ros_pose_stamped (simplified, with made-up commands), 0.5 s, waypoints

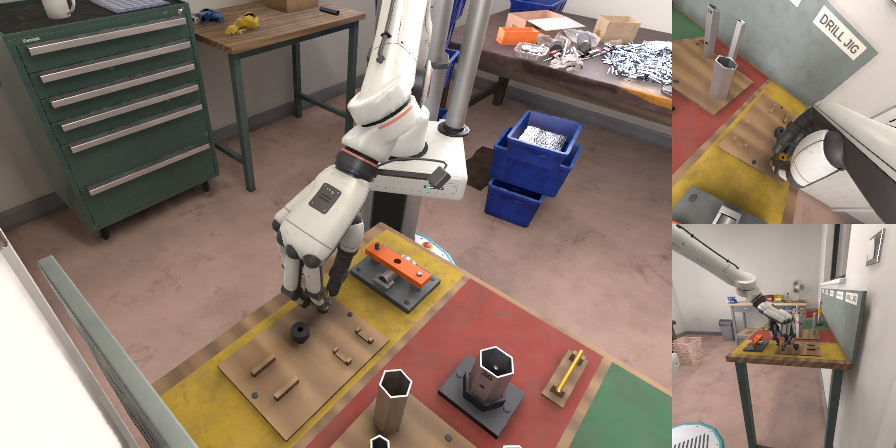R 662 -82 47, 2 -1 -100, 83 -56 2, 10, tips 21 49 176, 34 78 178, 9 83 178, -14 57 88, -30 57 79. Base. Camera 1096 -1 556, -76 -12 -64, -17 99 2
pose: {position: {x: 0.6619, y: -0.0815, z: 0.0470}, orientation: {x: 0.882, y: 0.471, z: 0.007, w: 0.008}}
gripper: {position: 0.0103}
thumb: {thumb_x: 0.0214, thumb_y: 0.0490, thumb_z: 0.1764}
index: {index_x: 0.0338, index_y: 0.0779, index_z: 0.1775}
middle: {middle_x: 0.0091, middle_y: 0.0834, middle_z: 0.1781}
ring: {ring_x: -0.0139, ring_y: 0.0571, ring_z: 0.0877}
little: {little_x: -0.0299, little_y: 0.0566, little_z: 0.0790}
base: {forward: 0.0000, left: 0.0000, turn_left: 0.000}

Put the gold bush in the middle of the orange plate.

pose: {position: {x: 0.6272, y: -0.0407, z: 0.0949}, orientation: {x: 0.881, y: 0.474, z: 0.005, w: 0.006}}
gripper: {position: 0.0000}
thumb: {thumb_x: 0.0217, thumb_y: 0.0570, thumb_z: 0.1745}
index: {index_x: 0.0333, index_y: 0.0751, index_z: 0.1766}
middle: {middle_x: 0.0082, middle_y: 0.0782, middle_z: 0.1758}
ring: {ring_x: -0.0147, ring_y: 0.0589, ring_z: 0.0812}
little: {little_x: -0.0303, little_y: 0.0586, little_z: 0.0732}
base: {forward: -0.0002, left: 0.0004, turn_left: 0.000}
